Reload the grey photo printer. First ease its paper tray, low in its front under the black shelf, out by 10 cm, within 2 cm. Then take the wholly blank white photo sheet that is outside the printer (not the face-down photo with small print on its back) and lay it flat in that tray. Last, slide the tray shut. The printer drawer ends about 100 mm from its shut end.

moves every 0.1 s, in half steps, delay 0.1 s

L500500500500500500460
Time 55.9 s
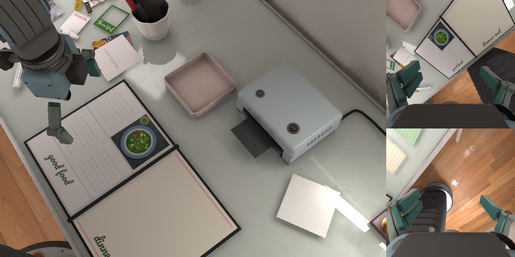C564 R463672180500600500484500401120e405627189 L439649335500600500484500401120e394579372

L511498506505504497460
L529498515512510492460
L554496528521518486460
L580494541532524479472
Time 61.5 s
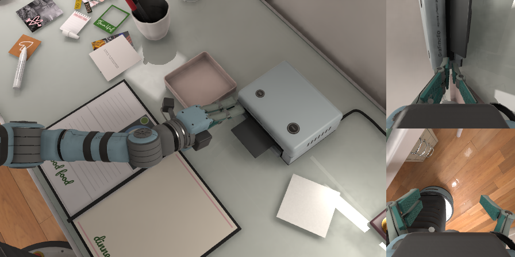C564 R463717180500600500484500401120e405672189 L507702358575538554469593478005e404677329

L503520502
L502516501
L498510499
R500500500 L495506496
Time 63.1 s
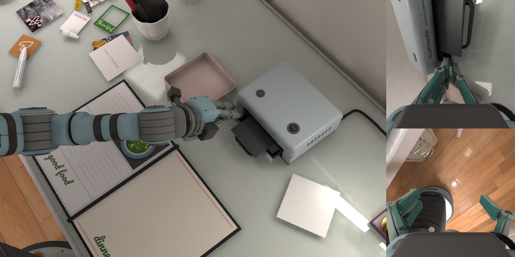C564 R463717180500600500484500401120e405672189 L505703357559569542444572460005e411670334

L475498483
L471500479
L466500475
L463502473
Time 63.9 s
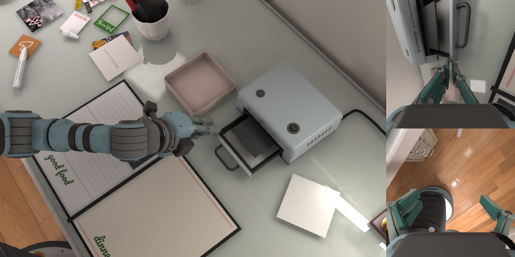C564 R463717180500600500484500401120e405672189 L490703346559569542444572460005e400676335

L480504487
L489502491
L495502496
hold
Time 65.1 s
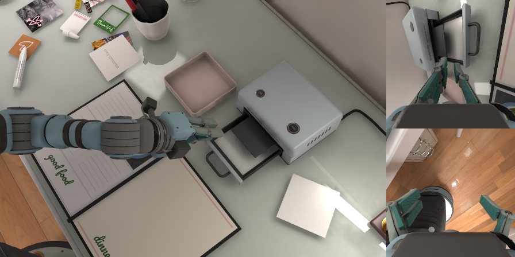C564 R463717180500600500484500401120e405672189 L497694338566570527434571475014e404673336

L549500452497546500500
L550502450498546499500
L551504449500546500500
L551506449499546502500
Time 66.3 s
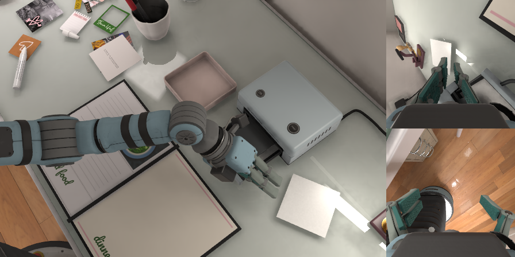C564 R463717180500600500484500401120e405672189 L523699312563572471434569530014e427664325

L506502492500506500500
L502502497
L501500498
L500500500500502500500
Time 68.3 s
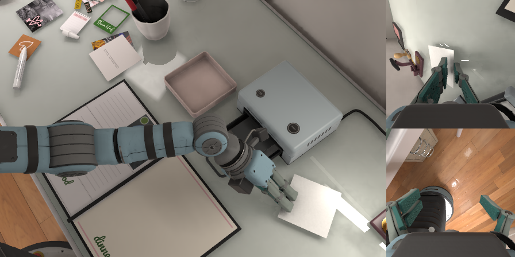C564 R463717180500600500484500401120e405672189 L530706308562572469435569532014e436657318

hold
L500502500500500500486
hold
hold
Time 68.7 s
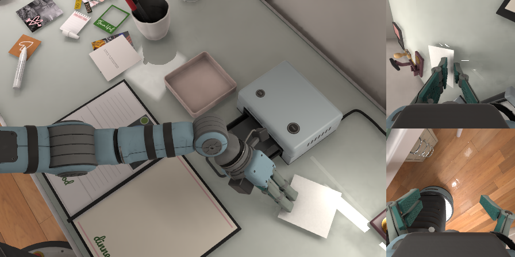C564 R463717180500600500484500401120e405672189 L530706308562572469435569532005e436657318

hold
hold
hold
L499500502498500499500
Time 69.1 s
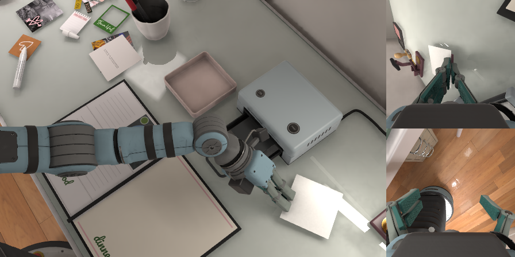C564 R463717180500600500484500401120e405672189 L530706308562572469436570532001e435657318

L498492503493500487500
L495482503487500474500
L495476503485500468500
L496474502482502465500
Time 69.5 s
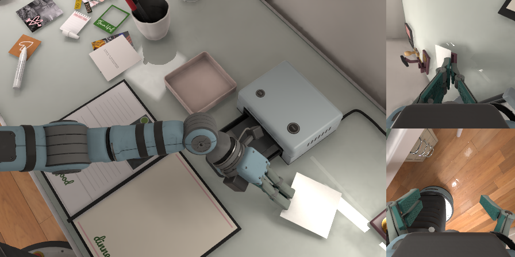C564 R463717180500600500484500401120e405672189 L530702309574556463450583525000e428663322

L494474501480502464500
L493474502482500465500
L495476503488500473500
L495482503492500481500
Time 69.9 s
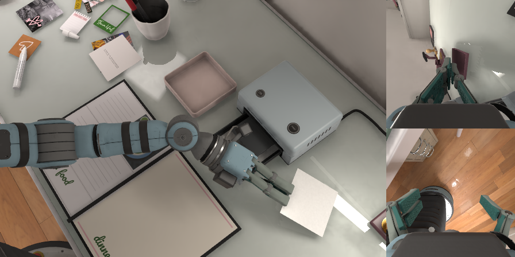C564 R463717180500600500484500401120e405672189 L528697309584534458470594516000e421668326

L497490500495500491500
hold
L500498500
hold
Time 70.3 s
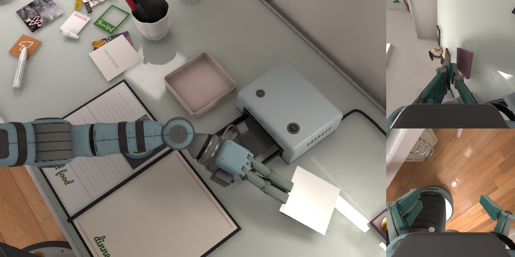C564 R463717180500600500484500401120e405672189 L528696309585531457472595514000e420669326

L497498500
L487494497500496500500
L473490496500490500500
L453480491500484500500
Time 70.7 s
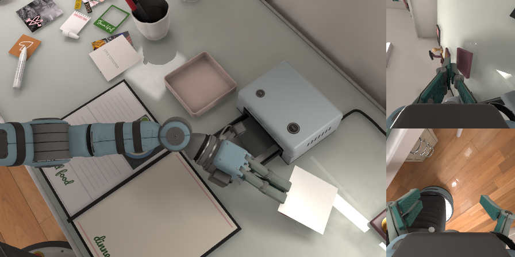C564 R463717180500600500484500401120e405672189 L525695309586532461471595513000e416671328

L437472486498480499500
L423466485500476497500
L414462483500472497500
L419464486500468497500
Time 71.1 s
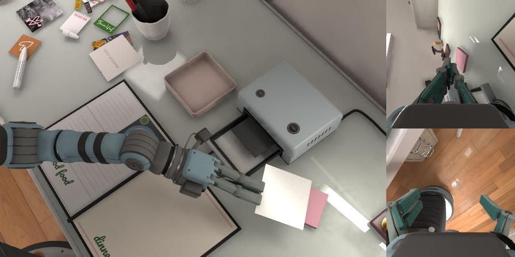C564 R463717180500600500484500401120e405672189 L509688306592532478469595508000e398679330

L427474493497464498500
L443486501498464499500
L457496509500462497500
L469506516501462498500
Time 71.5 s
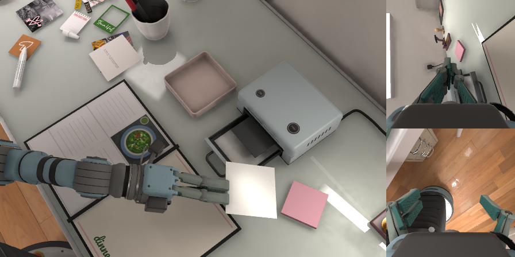C564 R463717180500600500484500401120e405672189 L496685306595531502469595499000e386684320

L477512520500462500500
L483516522500462500500
L485520522502464501500
L487520520502464501500
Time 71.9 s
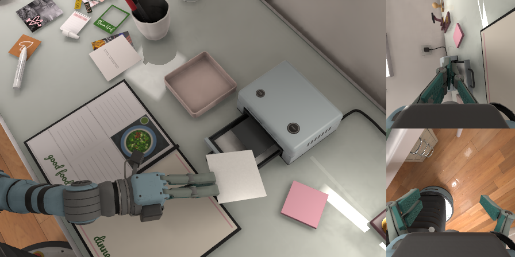C564 R463717180500600500484500401120e405672189 L491688311590531529470595490000e383687307

L485520519500464500500
L485518519500468500500
L486514517502472501500
L489512514500476503500
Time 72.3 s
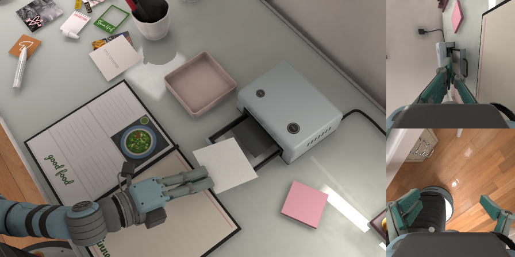C564 R463717180500600500484500401120e405672189 L489691315582531548473595484000e383687297

L493510509499480502500
L495508506500486500500
L496504505500492500500
L498502503500496500500
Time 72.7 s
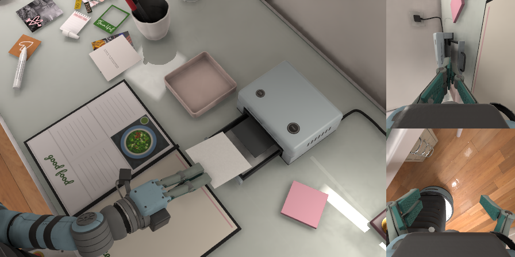C564 R463717180500600500484500401120e405672189 L488693317577531555475595482000e385686294

hold
hold
hold
L511508506
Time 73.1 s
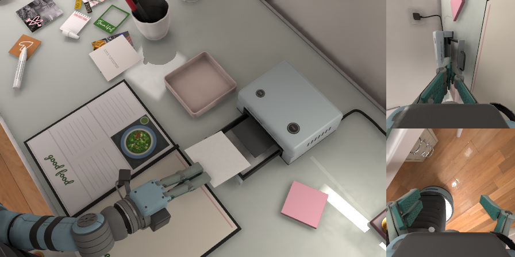C564 R463717180500600500484500401120e405672189 L488693317577531555475595482000e385686293

L522514515501500498500
L529516521502500497500
L531516525
L531514525
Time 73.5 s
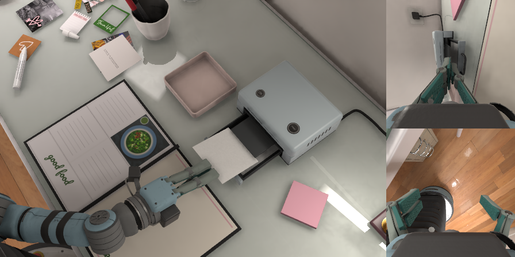C564 R463717180500600500484500401120e405672189 L493696321578529556476596483000e390686298

L531512522501500498500
L528510520
L525508517
L523504516
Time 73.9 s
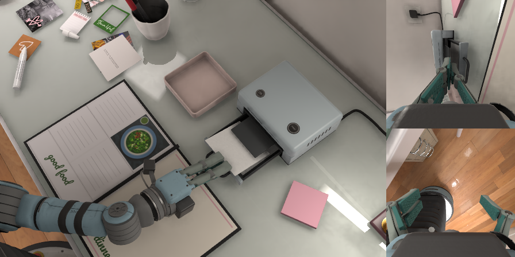C564 R463717180500600500484500401120e405672189 L500699325578528556477596484000e396685302

L519504515
L514502511
L509502507
L505500504501502498500
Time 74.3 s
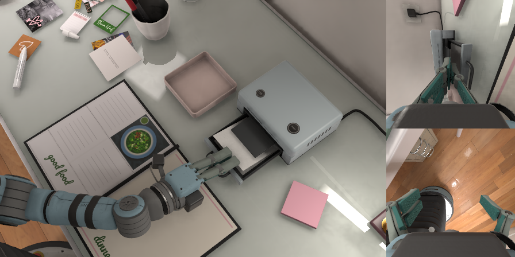C564 R463717180500600500484500401120e405672189 L503700328578528556477596484000e399684304

L502500501501500498510
L500500500500500500500
L500498500499500502500
L502494501491500511500
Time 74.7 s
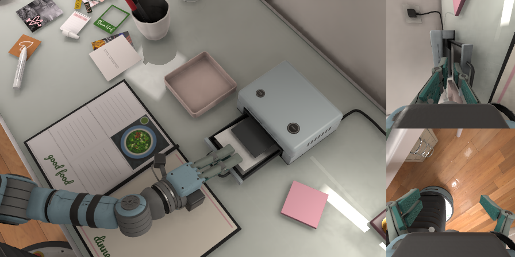C564 R463717180500600500484500401120e405672189 L503699328578528556477596484016e399684305

L503494502484500523500
L503496502480500528492
L503500502478500531500
L504502501477500533500
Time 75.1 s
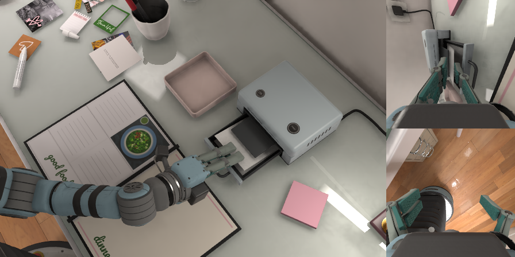C564 R463717180500600500484500401120e405672189 L504699328571549551460587471006e405682308

L502498501478500531500
L495492496484500523500
L488484493488500516500
L479478488495500506500
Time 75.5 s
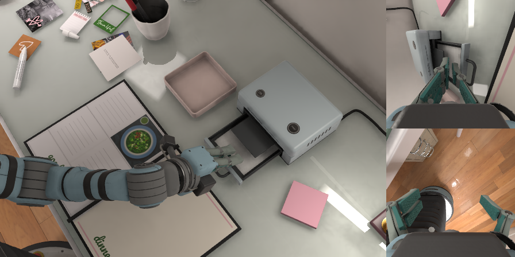C564 R463717180500600500484500401120e405672189 L503697328560567543445574461006e412678312

L468480485502500497524
L461488484509498489500
L459496488514498483500
L466498491511498486500
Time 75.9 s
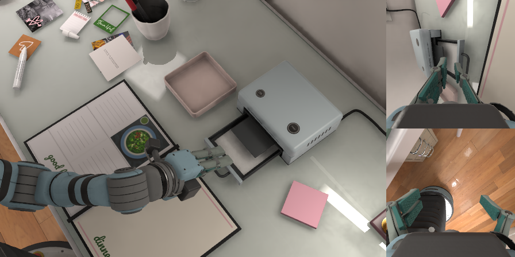C564 R463717180500600500484500401120e405672189 L494694324566559547451580466030e403683308

L477498494507498491500
L488500498
L497500500502500497500
hold
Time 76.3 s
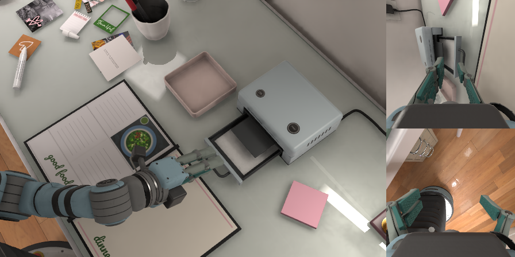C564 R463717180500600500484500401120e405672189 L492694323568556548454583468030e398684306

hold
L497514498504500495500
L494526498509500489500
L497526500508498486500
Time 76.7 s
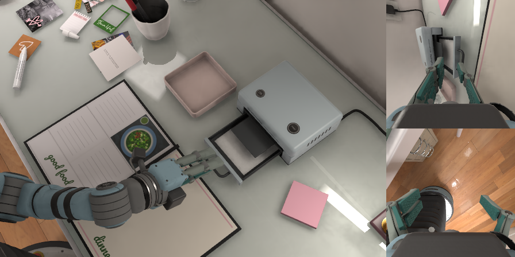C564 R463717180500600500484500401120e405672189 L492697323569552550458586470030e395685305

L503524502508500486500
L517516511508502486500
L529508521510502487500
L539502528511500486500
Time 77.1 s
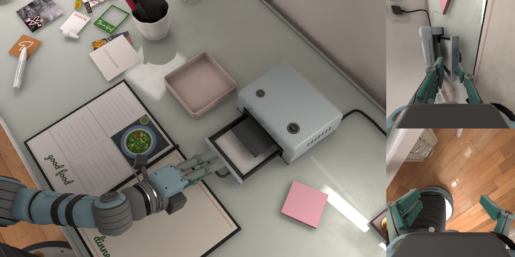C564 R463717180500600500484500401120e405672189 L495700326574541553466591476030e394685305

L543502532510500485500
L546500532508500486500
L543500532510500487500
L539500528507502491500
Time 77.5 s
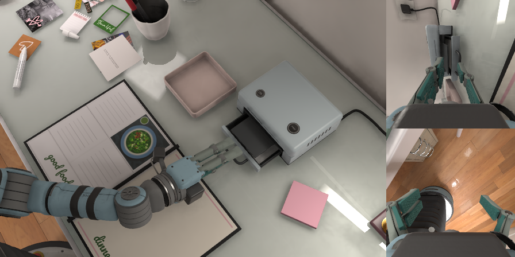C564 R463717180500600500484500401120e405672189 L505701333577529556476596483030e401683308

L536498526503502492500
L534498525
L533498523
L523498519
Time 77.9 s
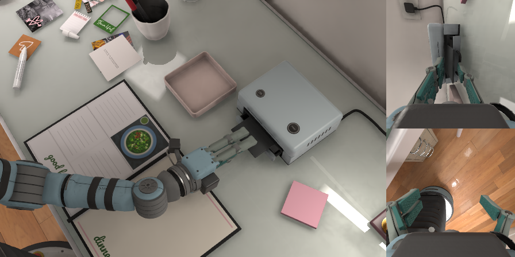C564 R463717180500600500484500401120e405672189 L512701338579526556479597485030e407681311

L516498512
L508500506
hold
hold
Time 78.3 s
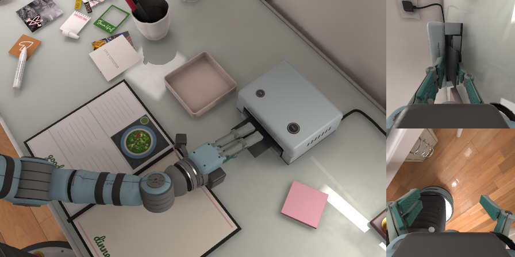C564 R463717180500600500484500401120e405672189 L514701339578526556479596485030e409680312

hold
L489498491499500502500
L472496480498500503500
L457492471496500505500
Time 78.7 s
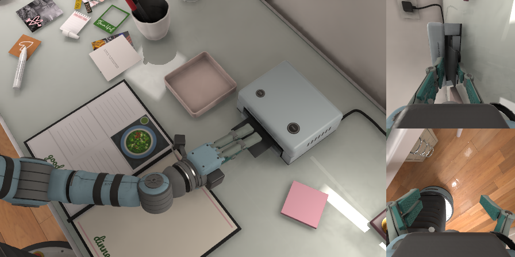C564 R463717180500600500484500401120e405672189 L510700337578529556477596483030e406681311

L452486467495500509540
L455468470492498514540
L464452474488498516540
L472450478488500518534
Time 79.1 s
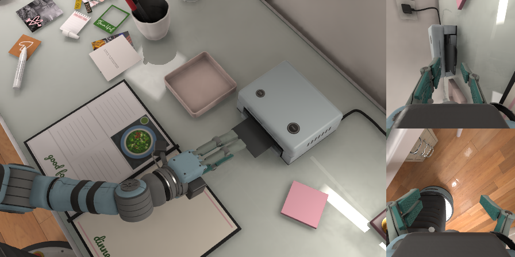C564 R463717180500600500484500401120e405672189 L501693330574541553467591476074e400683309

L477452481489500517500
L484464488491500511500
L489476491494500508500
L495488496
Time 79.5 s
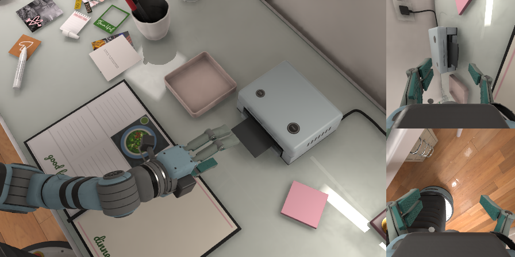C564 R463717180500600500484500401120e405672189 L498686327571549550460587471079e403683309

hold
hold
hold
hold
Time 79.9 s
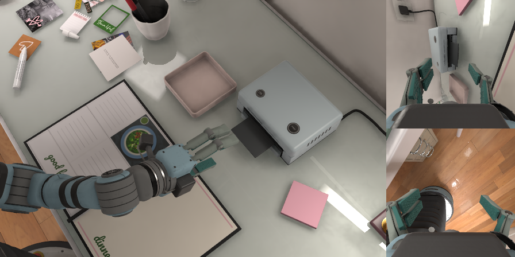C564 R463717180500600500484500401120e405672189 L497686327571550550460587471079e403682309

hold
hold
hold
hold
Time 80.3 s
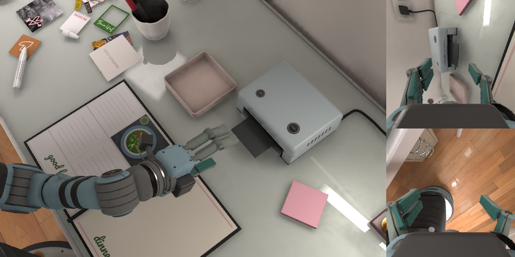C564 R463717180500600500484500401120e405672189 L497686327571550550460587471079e403682309

hold
hold
hold
hold
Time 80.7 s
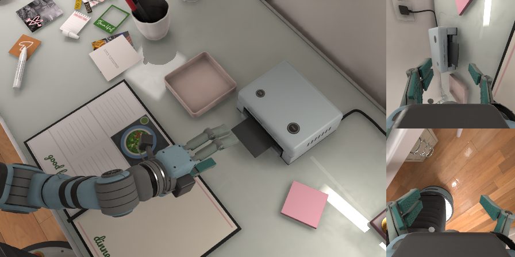C564 R463717180500600500484500401120e405672189 L497686327571550550460587471079e403682309

hold
hold
hold
hold
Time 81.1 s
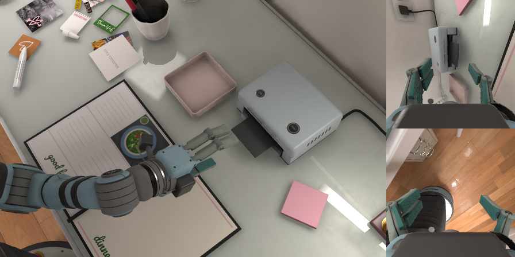C564 R463717180500600500484500401120e405672189 L497686327571550550460587471079e403682309

done
